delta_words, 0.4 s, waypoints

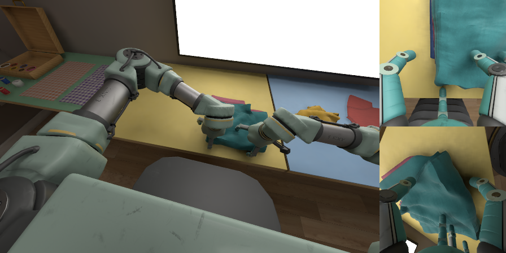R 265 497 289, 7 93 36, -94 18 -28, 116, tips 0 -66 147, 57 33 147, -58 33 147. L 97 497 325, 7 93 37, 94 -18 28, 117, tips 0 67 147, 58 -33 147, -57 -33 147. Base. Camera 543, 0 81 58, 100 0 0

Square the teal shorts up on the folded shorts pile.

R down 6 away 1 tipaway 0 open 1t500500500i500499500m500500500 L down 6 open 1t500500500i500500500m500500500 B500501500
